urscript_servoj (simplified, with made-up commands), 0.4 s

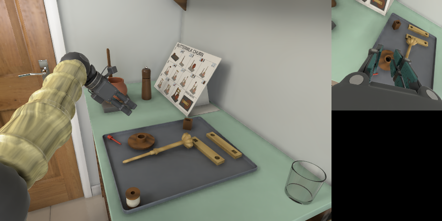R joints 134 76 59 135 65 79 70, 640 -379 167, 66 -17 -73, -20 -98 4, 31. Torso joints 638. Base. Camera 235 -982 521, 63 62 -46, 71 -70 3
servoj([2.3460, 1.3303, 1.0375, 2.3570, 1.1314, 1.3724, 1.2303])
rq_move(185)
set_torso([0.638])
set_base([0.000, 0.000, 0.0000])

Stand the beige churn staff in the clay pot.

servoj([2.3414, 1.5424, 0.9861, 2.3817, 1.0477, 1.3802, 1.1633])
set_base([0.000, 0.000, -0.0003])
